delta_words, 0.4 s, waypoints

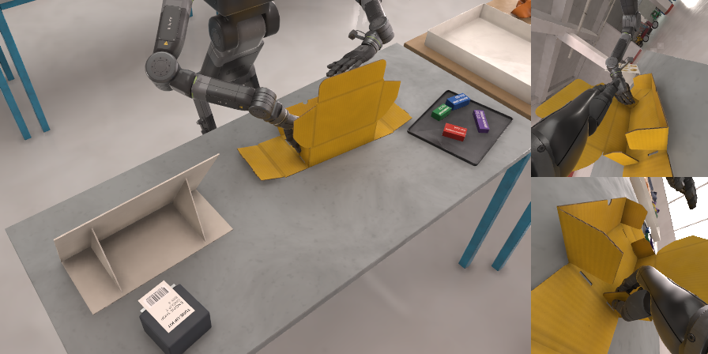R 122 1084 1139, 22 92 -32, 83 -1 56, 0, tips 16 40 123, 20 52 125, 6 50 125, -12 49 121, -27 47 108. L 280 994 1355, -18 81 -55, 71 50 50, 28, tips 56 -104 74, 26 -140 101, 4 -154 102, -18 -145 97, -40 -123 86. Base. Camera 1117, 1 73 68, 100 -1 0

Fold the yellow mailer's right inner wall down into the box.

R left 2 down 6 away 2 tipleft 1 open 1t508538477i499478489m499489494r500498499l500500500 L right 3 down 56 near 12 tipnear 11 cw 5 tipleft 4 open 1t500500500i500497496m500500500r500501500l500499500 B500500500
